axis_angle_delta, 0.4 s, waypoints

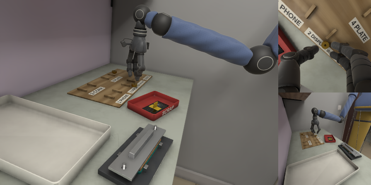R 804 -490 72, 1 0 -100, 25 -97 0, 32, tips 0 -28 177, 15 27 178, -15 26 178. Base. Camera 919 308 318, -16 -91 -39, -99 13 11

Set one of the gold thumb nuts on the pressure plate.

position: -0.1 0.1 -4.2; rotation: 0.69 0.54 -0.48 0.4; gripper: 3.2; thumb: 0.0 -0.1 0.0; index: 0.0 0.0 0.0; middle: 0.0 0.0 0.1
base: 0.0 0.0 0.0
